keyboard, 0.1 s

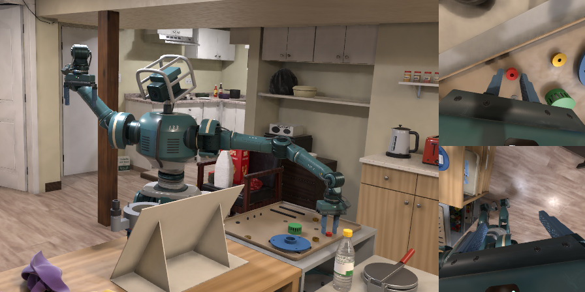R -570 185 1840, 0 100 0, -98 0 20, 110. L 470 626 1670, -1 100 -1, -98 -1 -19, 36. Base. Camera 652, 1 18 98, 100 -5 0

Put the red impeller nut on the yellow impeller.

L> f2
